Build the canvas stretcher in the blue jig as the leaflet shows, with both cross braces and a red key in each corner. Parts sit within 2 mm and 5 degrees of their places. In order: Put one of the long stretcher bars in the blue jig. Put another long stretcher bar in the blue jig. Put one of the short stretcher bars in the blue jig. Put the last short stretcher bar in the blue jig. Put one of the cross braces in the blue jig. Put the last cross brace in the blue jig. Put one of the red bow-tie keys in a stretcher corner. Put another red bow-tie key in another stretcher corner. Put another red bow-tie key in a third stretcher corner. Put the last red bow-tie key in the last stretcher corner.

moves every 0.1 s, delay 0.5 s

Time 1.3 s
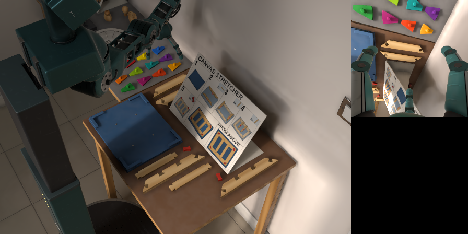C550 R492810607521598503593479529148t500416653i573542653m427542653e470743550

hold
hold
R494511499500494500500t500505500i496498500m504498500
R487523500501488500500t500511500i491495500m509495500
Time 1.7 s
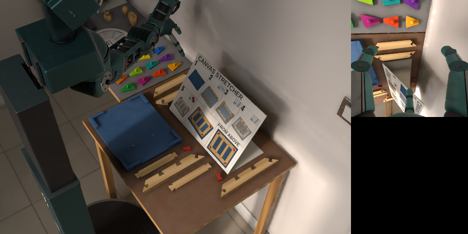C550 R496807610531595504595468508148t500416653i573542653m427542653e469749548

R479537500502481499500t500511500i490494500m510494500
R477543500504476498500t500509500i491495500m509495500
R478545498506473497500t500506500i491495500m509495500
R484539496507473495500t500505500i491495500m509495500
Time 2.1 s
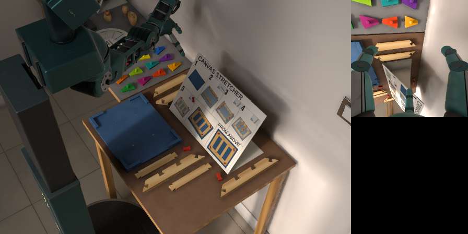C550 R496807610531595504595468507148t500416653i573542653m427542653e469749548

R490532494508473492500t500505500i491495500m509495500
R494527492509474491500t500507500i491495500m509495500
R499520488509475489500t500508500i490494500m510494500
R502515483509476487500t500508500i490494500m510494500
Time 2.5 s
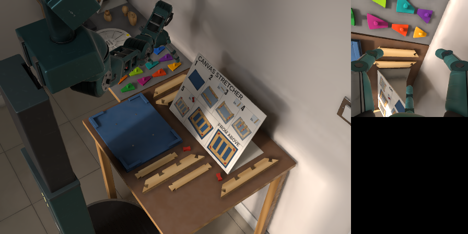C550 R488822610530594516588466532124t500429653i561535653m439535653e464760546

R504509477507476485500t500508500i490494500m510494500
R506506471506476484500t500508500i496498500m504498500
R507502465504477484500t500508500i496497500m504497500
R507501459502477483500t500508500
